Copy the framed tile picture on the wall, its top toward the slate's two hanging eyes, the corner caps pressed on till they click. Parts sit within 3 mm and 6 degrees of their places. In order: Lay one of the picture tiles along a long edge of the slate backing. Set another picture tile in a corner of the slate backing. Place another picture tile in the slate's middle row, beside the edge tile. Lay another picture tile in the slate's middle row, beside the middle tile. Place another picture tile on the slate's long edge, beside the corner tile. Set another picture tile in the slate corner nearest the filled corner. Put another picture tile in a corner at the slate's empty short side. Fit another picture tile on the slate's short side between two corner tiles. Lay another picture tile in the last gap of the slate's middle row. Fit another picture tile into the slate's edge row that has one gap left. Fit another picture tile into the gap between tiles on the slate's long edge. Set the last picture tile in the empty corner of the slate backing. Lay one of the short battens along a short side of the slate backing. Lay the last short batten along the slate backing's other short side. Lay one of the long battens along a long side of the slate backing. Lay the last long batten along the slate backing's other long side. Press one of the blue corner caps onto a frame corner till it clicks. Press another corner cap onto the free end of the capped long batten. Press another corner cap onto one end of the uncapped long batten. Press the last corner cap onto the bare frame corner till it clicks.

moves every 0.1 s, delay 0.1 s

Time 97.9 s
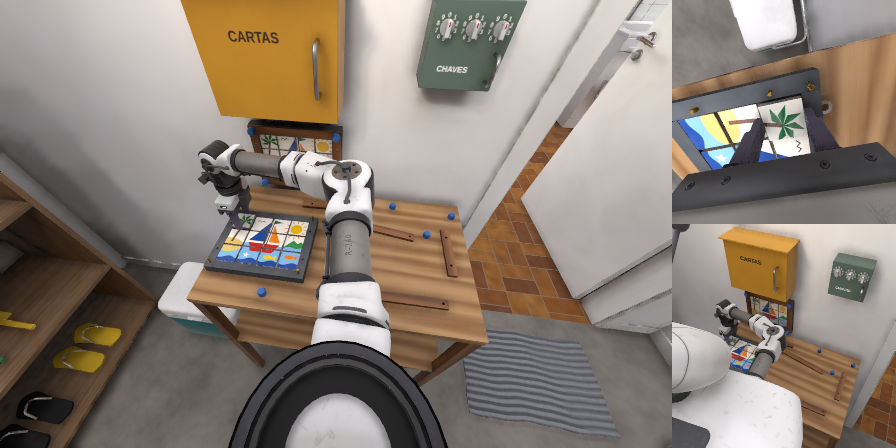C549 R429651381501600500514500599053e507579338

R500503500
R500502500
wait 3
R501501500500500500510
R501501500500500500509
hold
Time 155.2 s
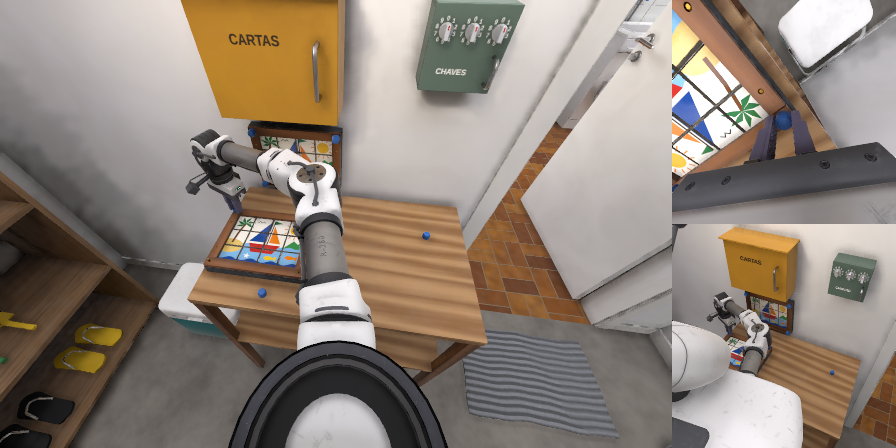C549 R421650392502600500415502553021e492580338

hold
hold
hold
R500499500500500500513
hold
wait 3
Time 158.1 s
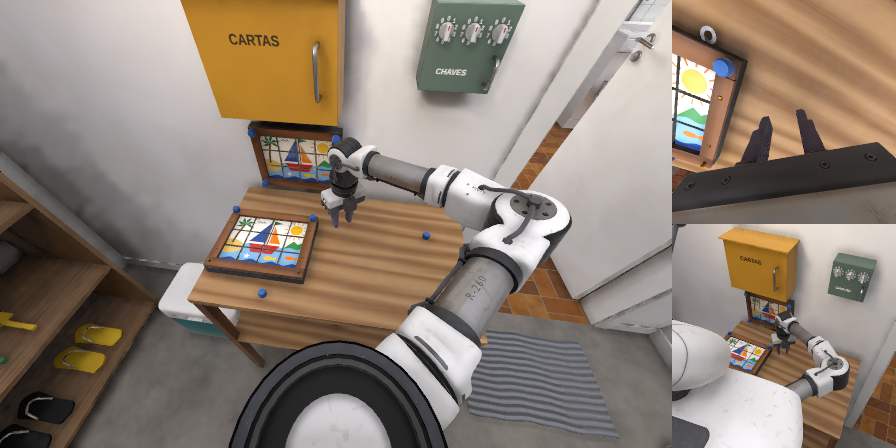C549 R509644373499600500591501542034e570571306

R569500497499548499500e523498466
R569500498500547499500
R569501500500546500500
R568503501500546500500
R563507501500543500500
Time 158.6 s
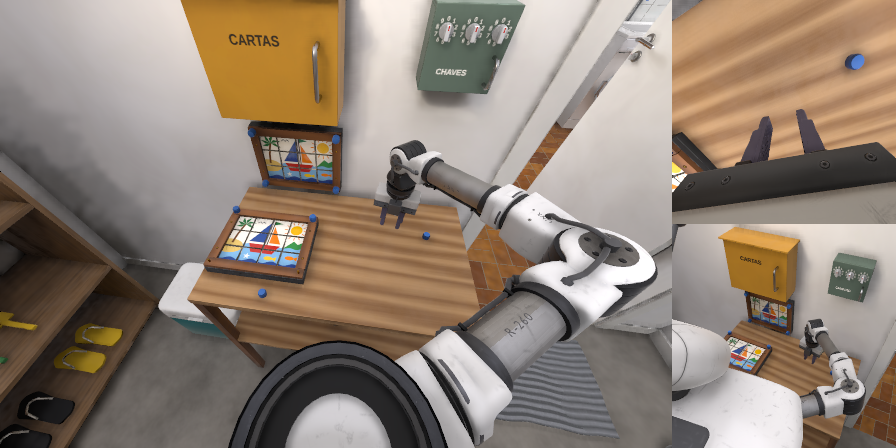C549 R544644371499600500592501460034e581571289

R555511501500537500500
R542513501500528500500
R529512501500519499500
R517509500500511499500
R508505500500506500500
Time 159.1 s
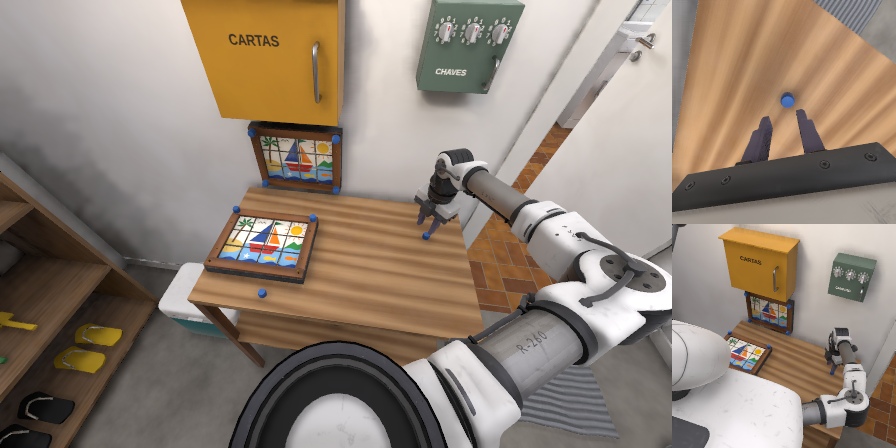C549 R568649372499600500556501417034e584574284

R503502500
hold
hold
hold
R500507500500500499500
R500514500500500498500
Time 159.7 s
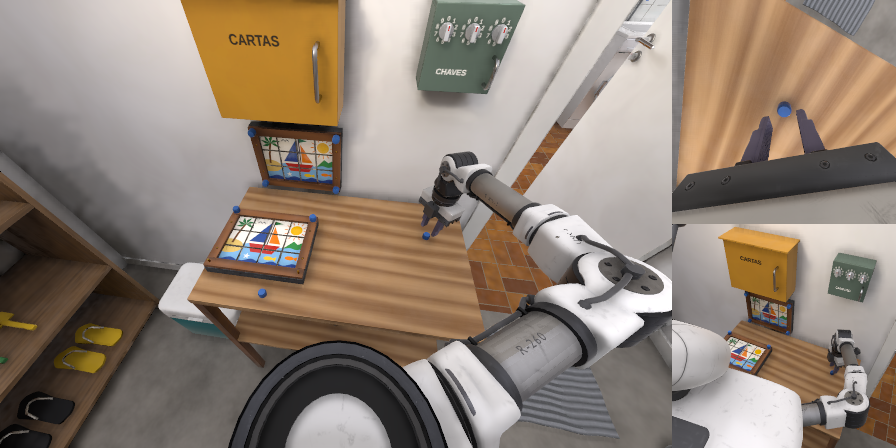C549 R571651372499600500549501413034e584574283

R499519500
R500518500500500499500
R500514500
R500509500
R500504500
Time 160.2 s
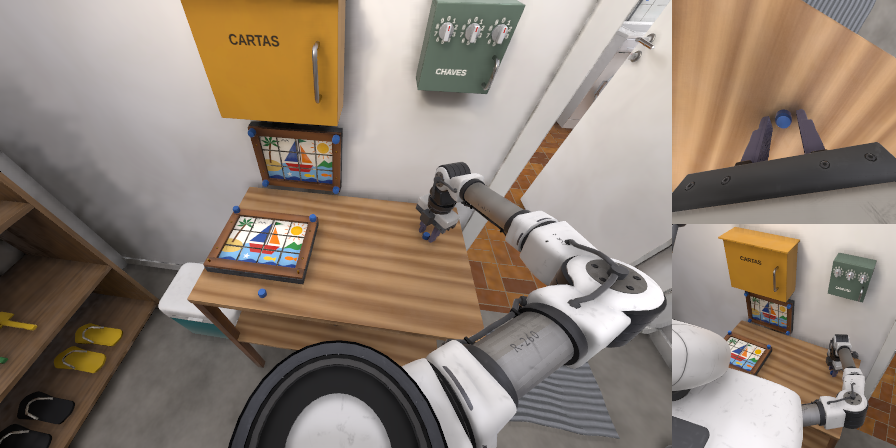C549 R571659372502600500549500413034e584578284

hold
hold
R500500500500500500466
hold
hold
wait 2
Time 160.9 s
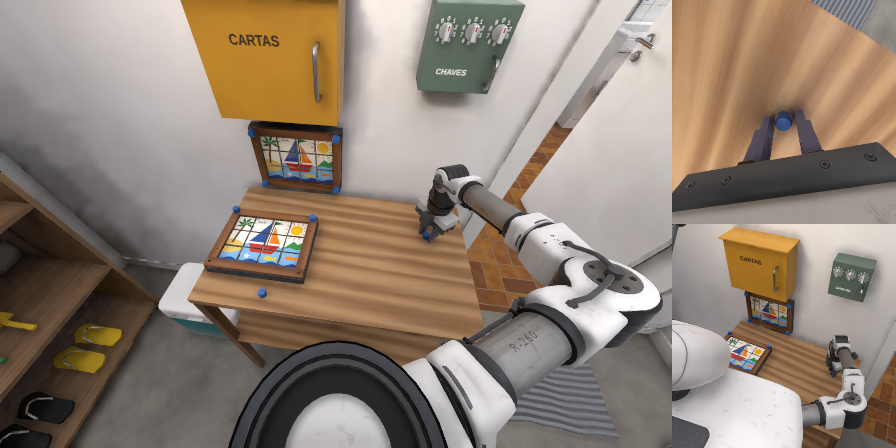C549 R571660372502600500549500413023e584578284

hold
R500499500
R499496500
R497492499
R488486495
R476481491
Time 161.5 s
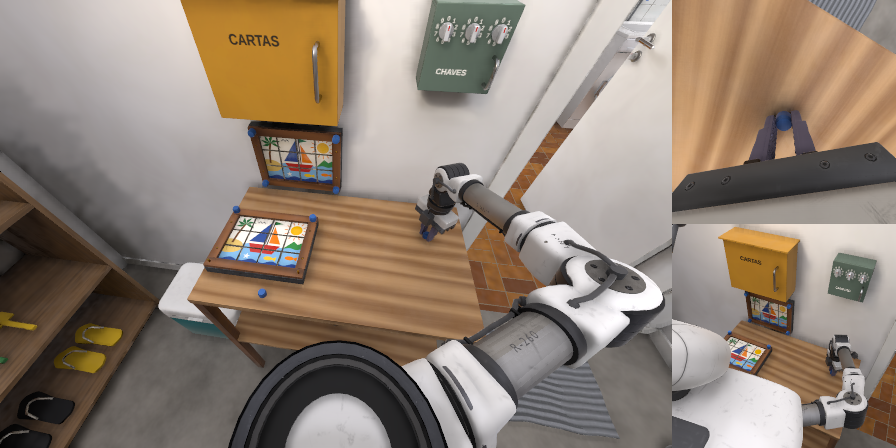C549 R571659372502600500549500413021e584577284

R460477485
R447475480499500500500e501486496
R439476476e500484497
R437477475e497484503
R436481475e496486506
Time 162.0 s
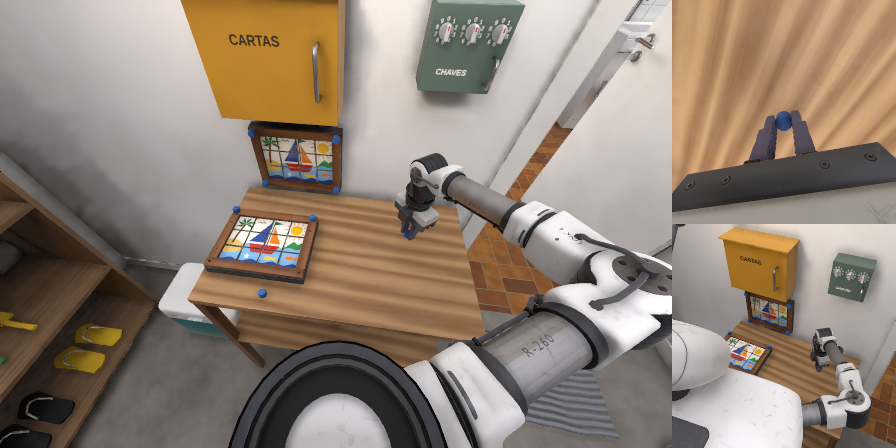C549 R553648365502600501549499413021e585570282

R435485476
R435492476
R436497475
R436500475
R436500475499500501500
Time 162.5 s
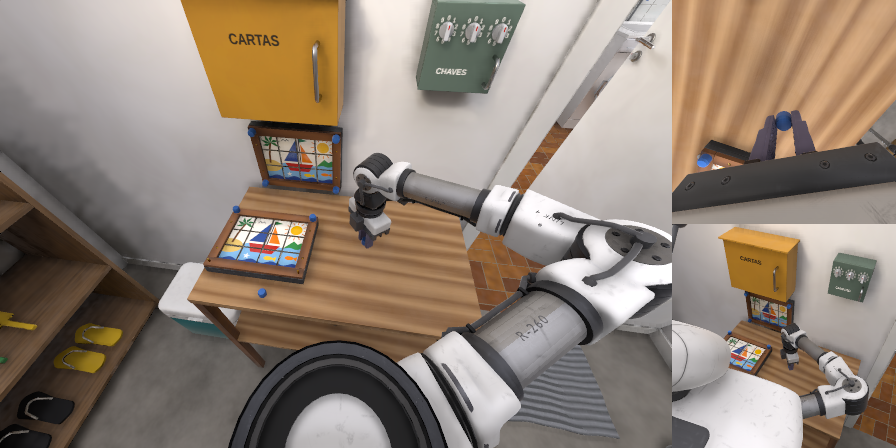C549 R518640351502600501549500413021e581564289

R437500476e478503535
R440501477
R447501480
R455500483
R467500487
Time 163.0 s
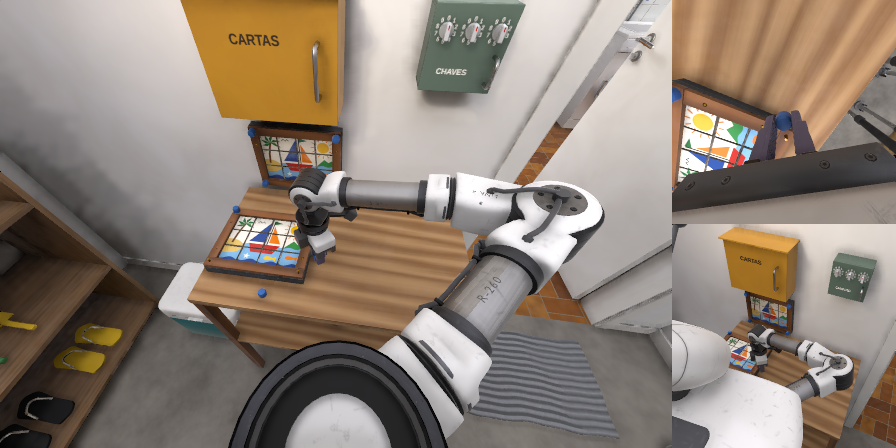C549 R487640339502600501549500413021e569564306

R478500491
R489500496
hold
R499500500
hold
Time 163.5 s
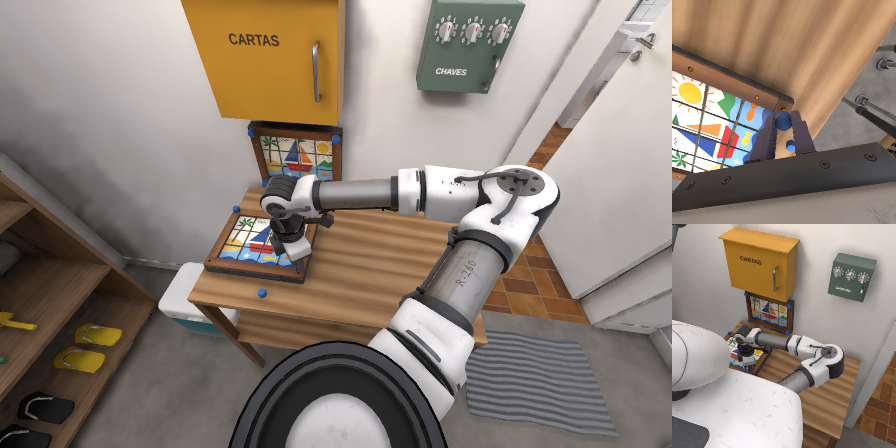C549 R477640335502600501549500413021e562564313

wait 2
R499503500
R499506500
R498510500
R499513500
R500512500
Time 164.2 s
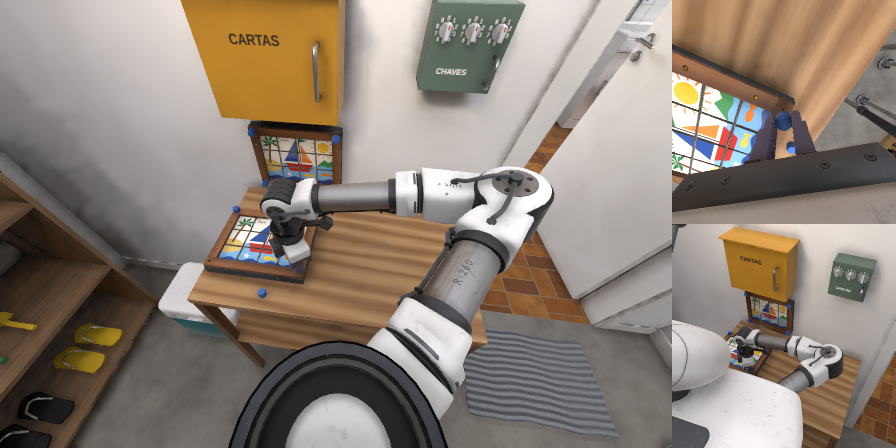C549 R476643335501600500549500413021e562565314

R500510500
R500508500
R500507500
R500507500
R500508500
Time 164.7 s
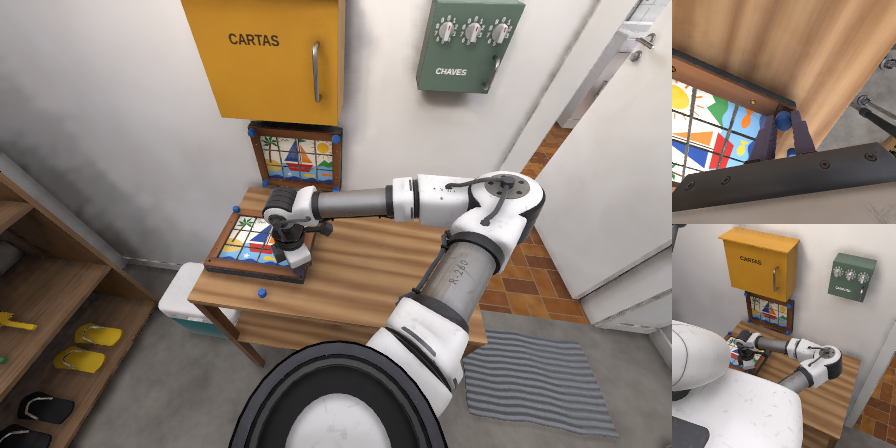C549 R476648335501600501549500413021e561568315

R501512500
R501510500
R501510500
R501513501
R501514501
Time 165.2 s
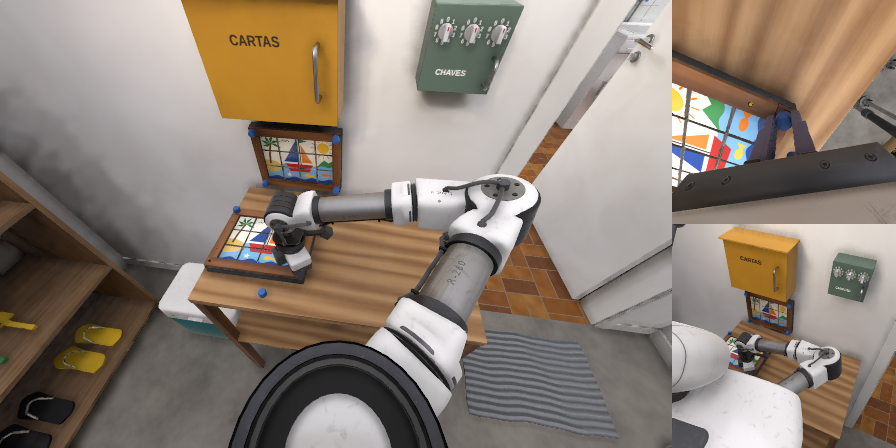C549 R476650336501600501549501413021e561570316

R501514501
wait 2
R500506501
R500500500
R500499500
hold
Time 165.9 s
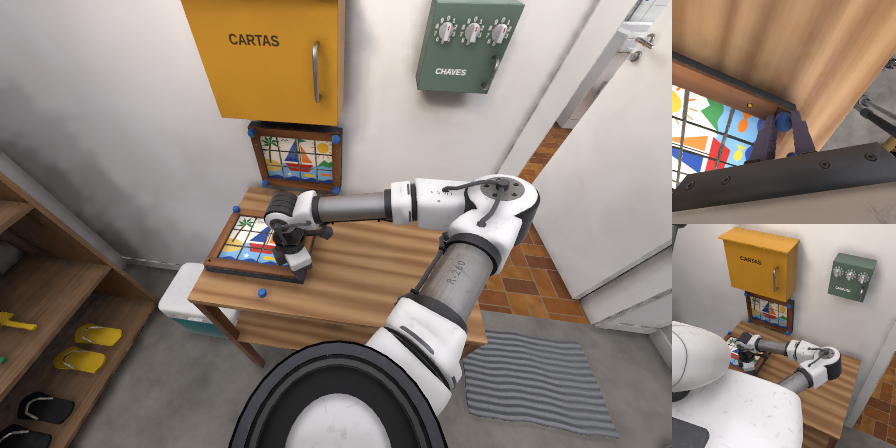C549 R476651335501600500549500413021e561569315

hold
hold
hold
R500499500500500500513
hold
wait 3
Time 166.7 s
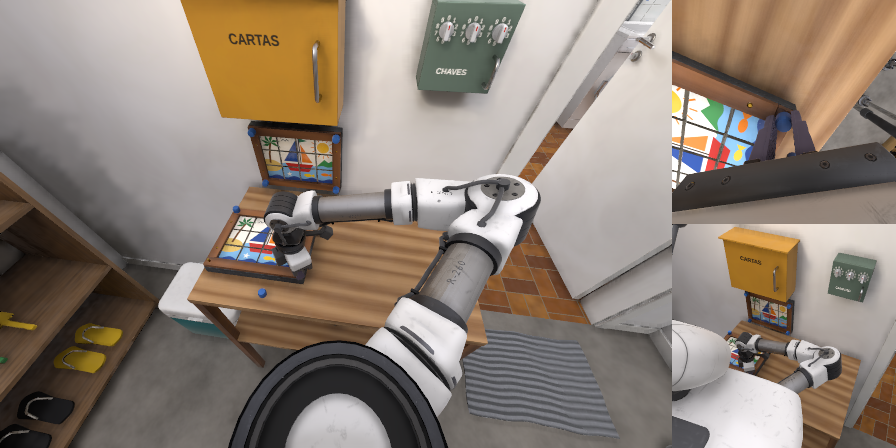C549 R476651335501600500549500413021e561569315

hold
R500498500
R500495500
R498490499
R494487497
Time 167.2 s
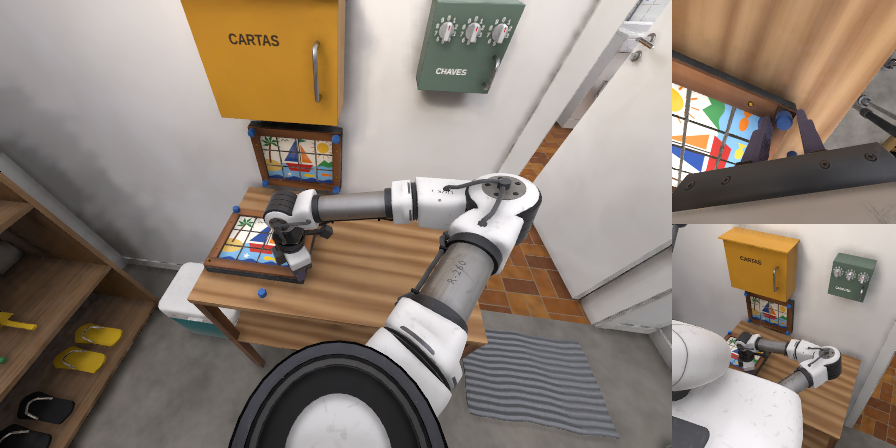C549 R476649335501600500549500413034e561569315

R483488492
R470493486
R461501482499500501500e471508523
R458510481e466514525
R463514483
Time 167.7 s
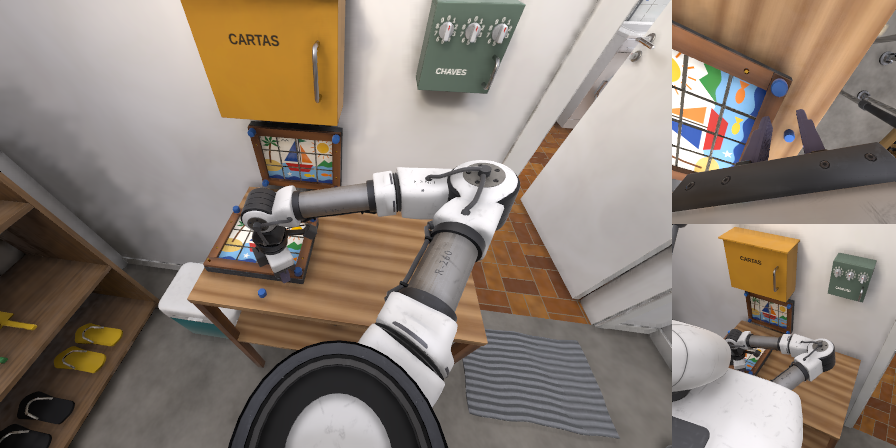C549 R465645330501600500549500413034e553567321

R472513487
R483509492
R491506496
hold
R499501499
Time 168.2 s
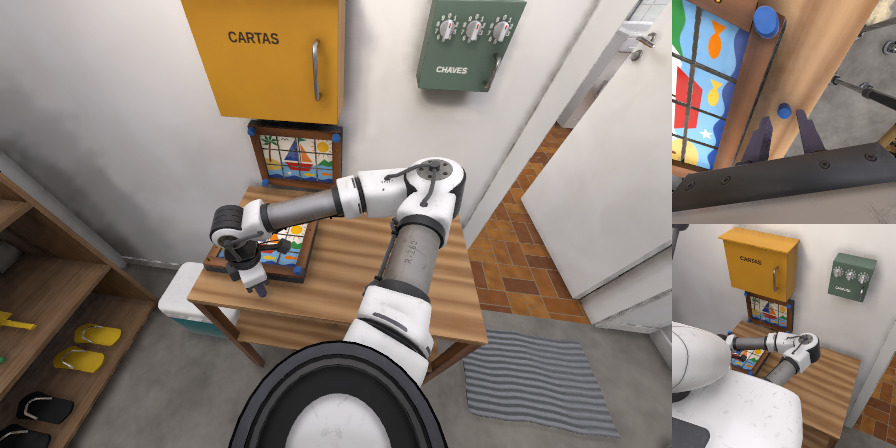C549 R453650325501600500549500413034e541572329

hold
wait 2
R500506500
R500513501
R500517501
R500517501501500499500
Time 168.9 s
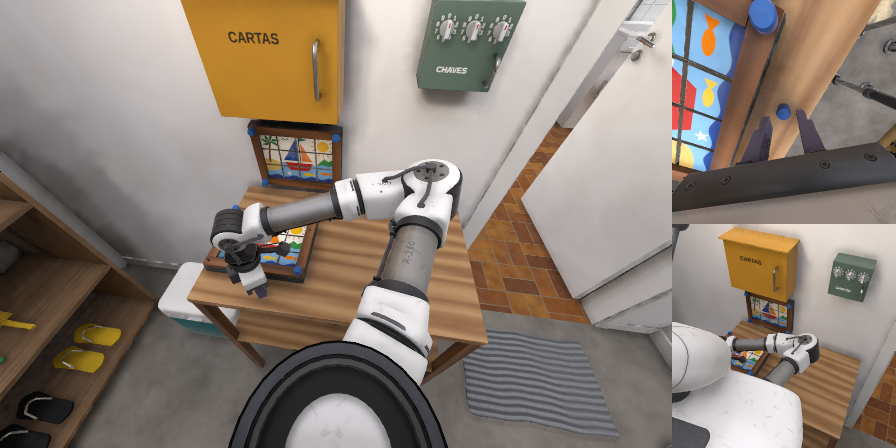C549 R452653324500600500549500413034e540573329

R500513500
R500508500
R500503500
R500501500
hold
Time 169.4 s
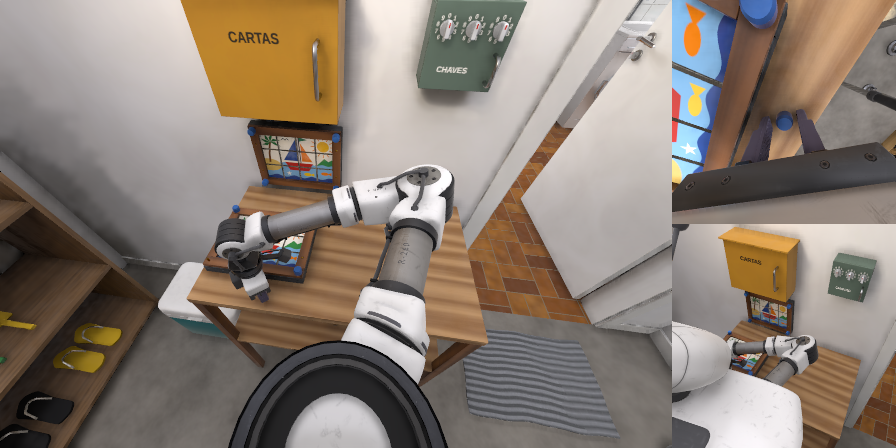C549 R452658324501600501549500413034e539576330

hold
R500500500500500500466
hold
hold
hold
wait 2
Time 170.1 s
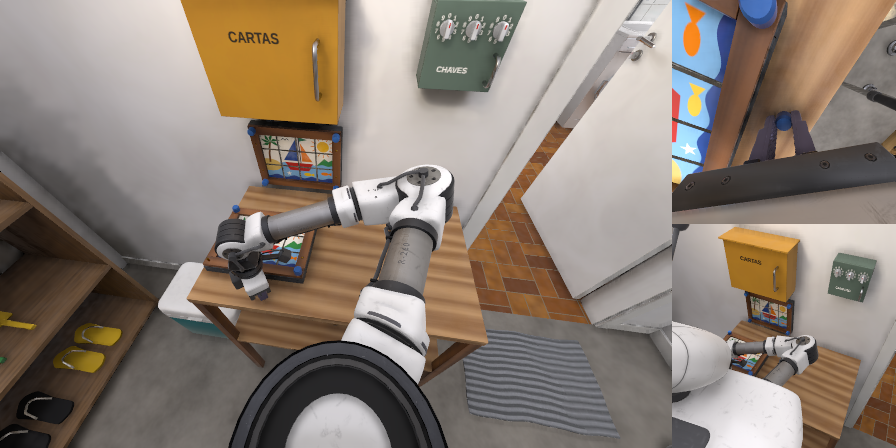C549 R452658324501600501549500413021e539576330

R498498500
R495495500
R486489499
R473483499
R461478502
R453475508
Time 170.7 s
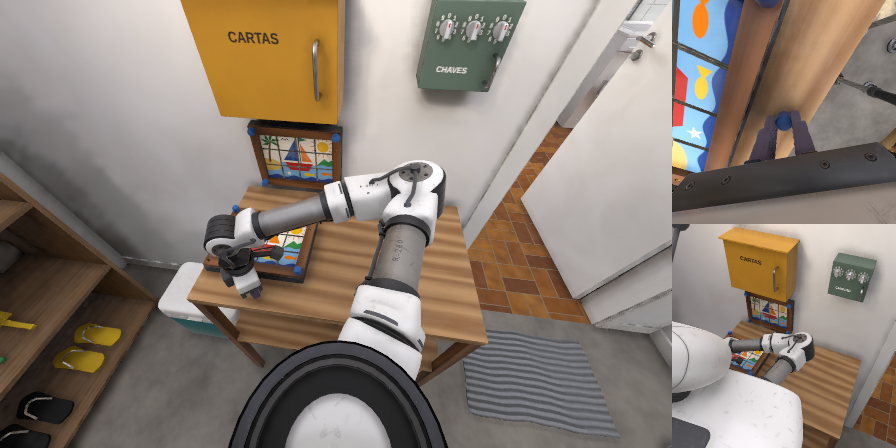C549 R448655324501600501549500413020e534574332

R451475516
R451477526500499501500
R456480533
R463485535500500501500
R472491530
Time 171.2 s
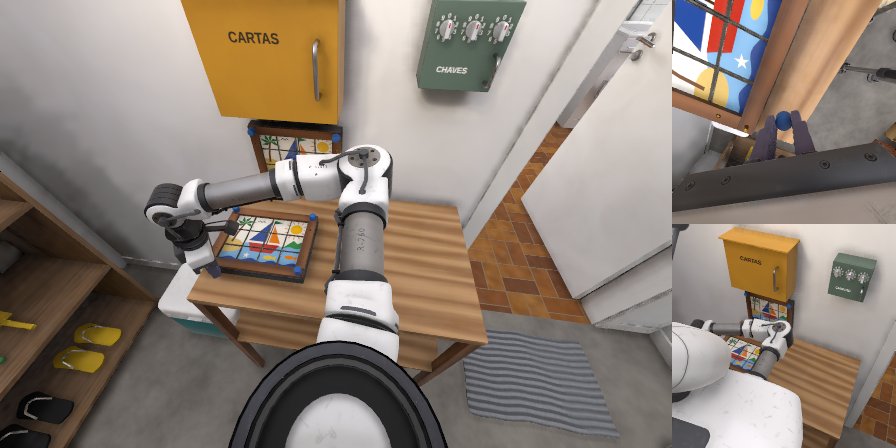C549 R423643334501600500550499413020e512571337

R481496522
R489499514
R495500507
R498501503
hold
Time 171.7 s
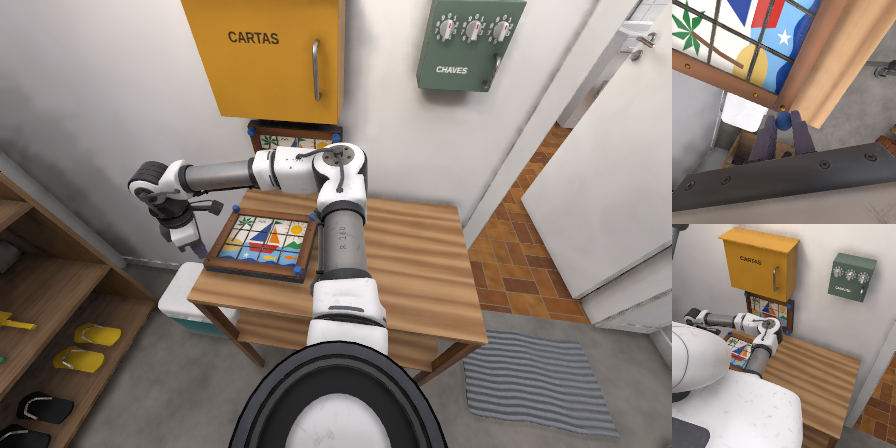C549 R414640344501600500549500413020e503571338

hold
hold
R501503500
R501506501
R501509501
R501510501
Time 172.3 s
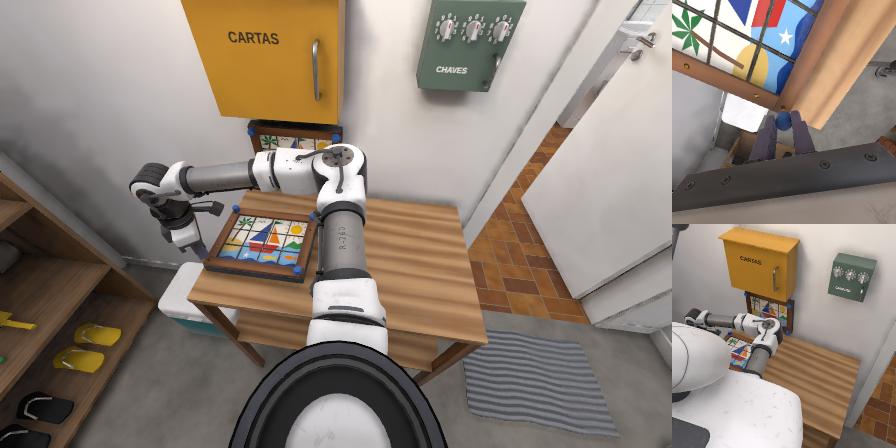C549 R414641344501600500549500413020e503571338

R501510500
R500509500
R500508500
R500507500
R500507500
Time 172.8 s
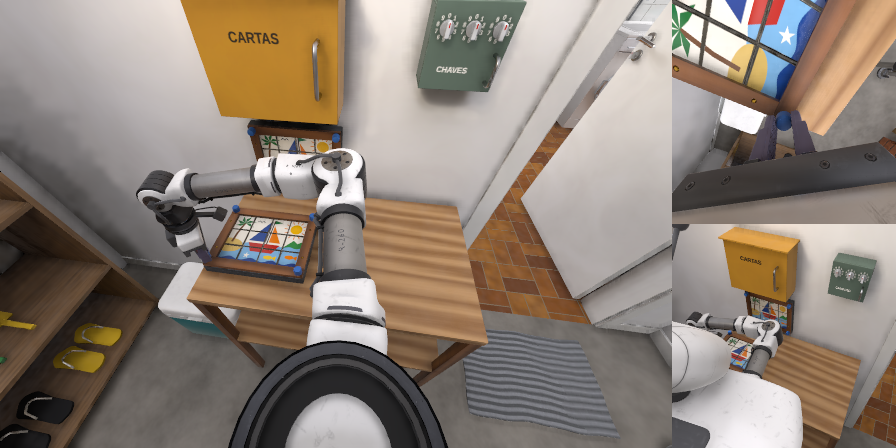C549 R414646345501600500550500413020e503574338

R500508500
R500511501
R500511501
R501511501
R501514501
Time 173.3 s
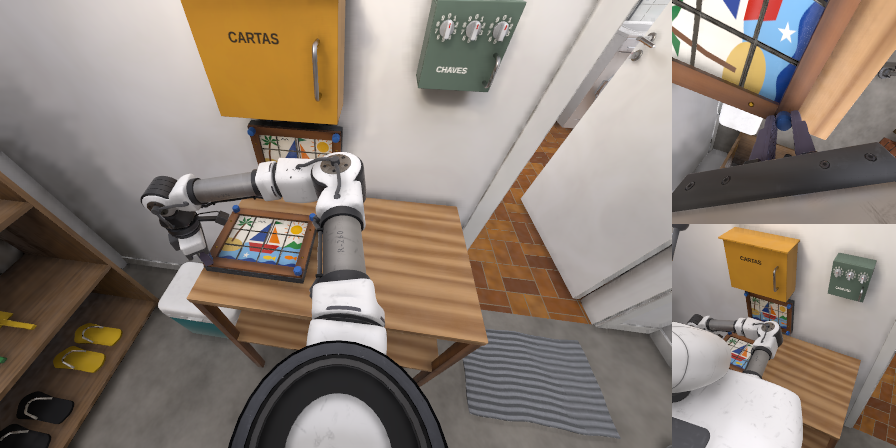C549 R414649345501600500550500413020e502575339

R501515501
hold
R501514501
hold
hold
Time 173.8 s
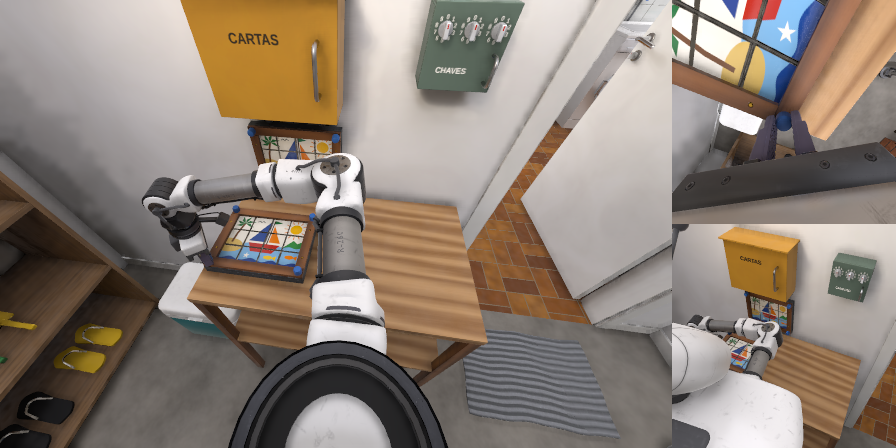C549 R413650345501600500549500413020e502576339

R501506501
R500500500
R500499500
hold
hold
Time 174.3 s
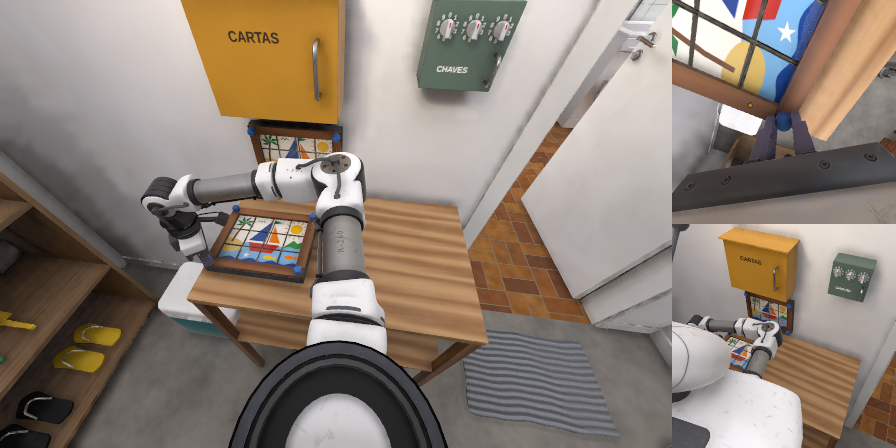C549 R414650344501600500550500413020e503575338

hold
hold
R500499500500500500520
hold
hold
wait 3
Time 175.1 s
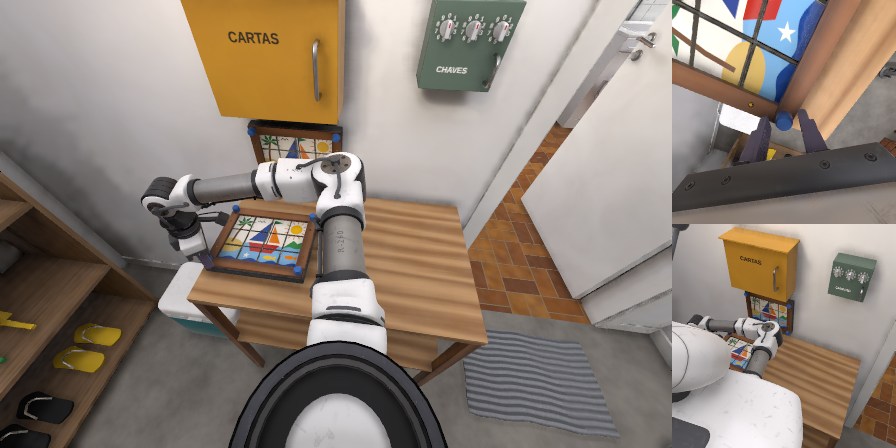C549 R414650344501600500549500413040e503575338

R500498500
R500494500
R502488500
R504483500
R510477499
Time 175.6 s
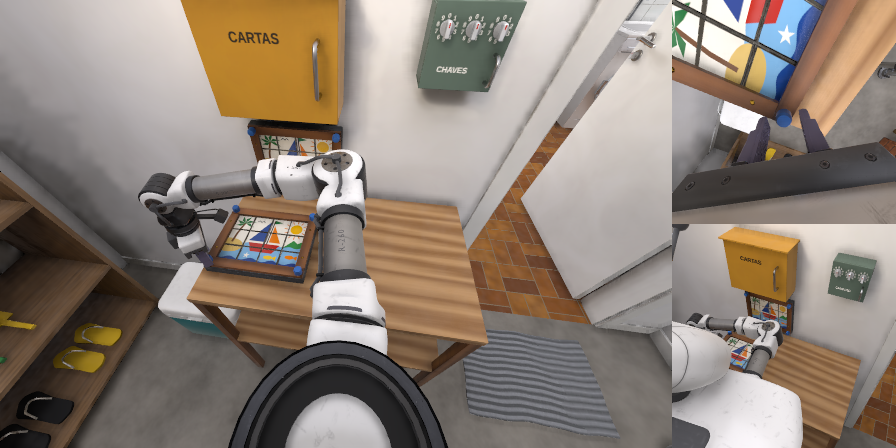C549 R414646344501600500549500413040e503574338

R519474499
R525472500e529487497
R527473499e530488496
R523476499e525491496
R518480499499500500500e519492496
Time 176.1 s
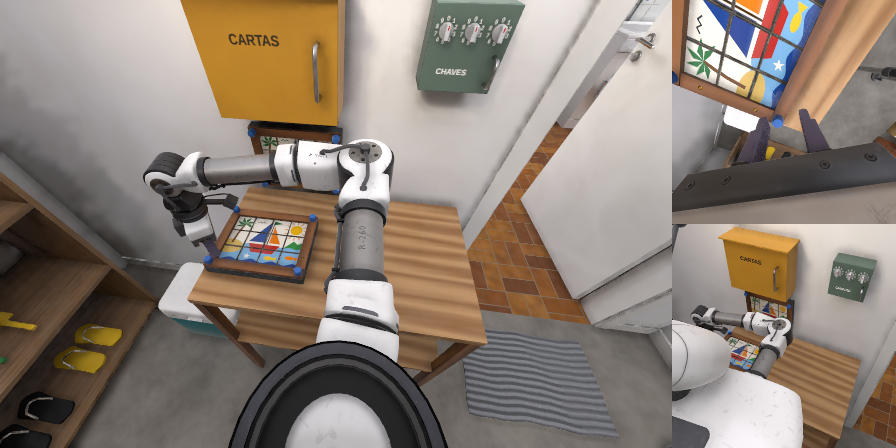C549 R425634344500600501549500413040e513568337

R511485500e512493497
R506492500500500500500
R502497500
R500499500
hold
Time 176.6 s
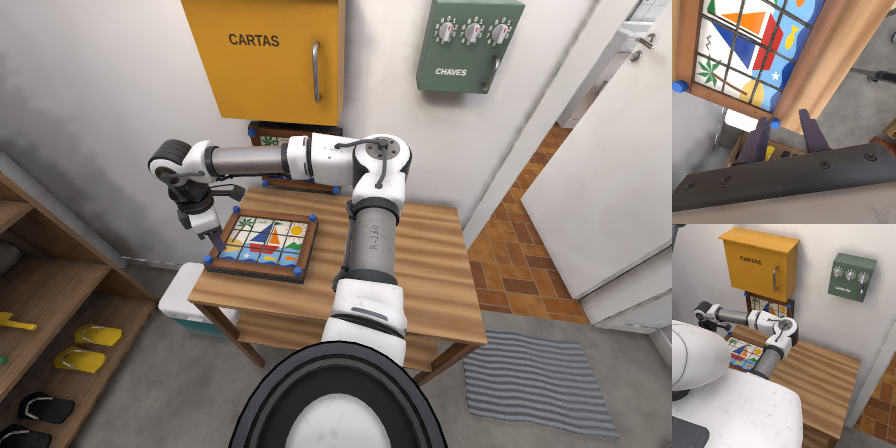C549 R429628344500600500549500413040e519565336

hold
hold
hold
hold
hold
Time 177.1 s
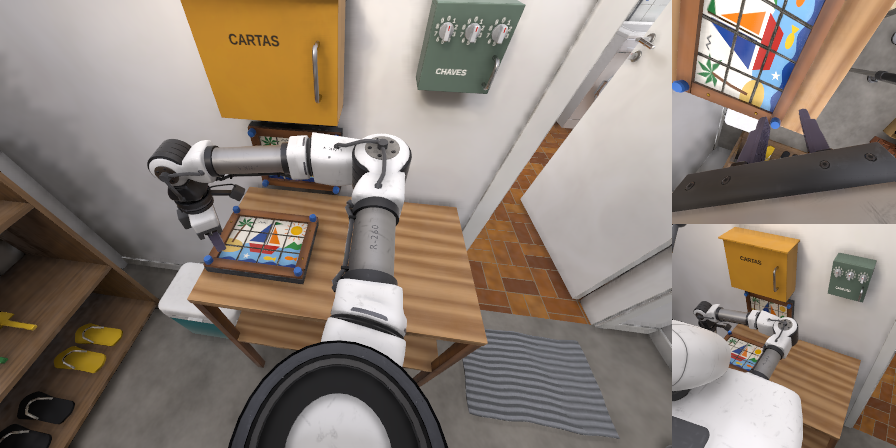C549 R429628344500600500549500413040e519565336

hold
hold
hold
hold
hold
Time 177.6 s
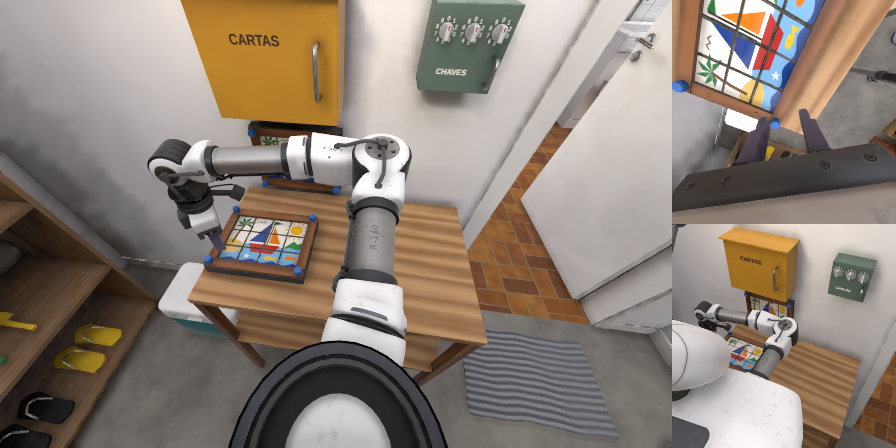C549 R429628344500600500549500413040e519565336

done
